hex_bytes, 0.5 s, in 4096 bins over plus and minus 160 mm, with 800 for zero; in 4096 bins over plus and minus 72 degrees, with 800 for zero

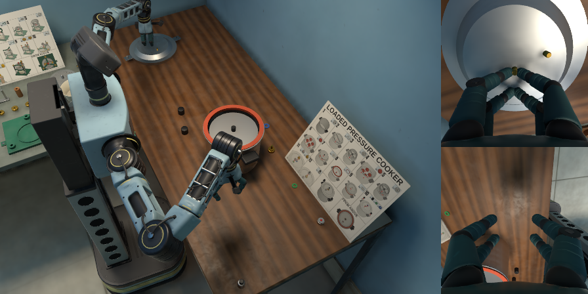R 16 1054 663, 0 100 0, -94 0 -35, 53, tips 19 -34 131, 19 35 131, -19 35 131, -19 -34 131. L -374 1236 1665, 0 100 0, 8 0 -100, 4, tips 18 10 130, 19 -10 130, -19 -6 130, -19 5 129. Base. Camera 1282, 0 78 62, 100 0 0

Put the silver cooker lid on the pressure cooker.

7FB7FF7FF80080080087480080080080080080080080080080080080080C80E7F5800800800FFF800800800800800800800800800800800800800800800
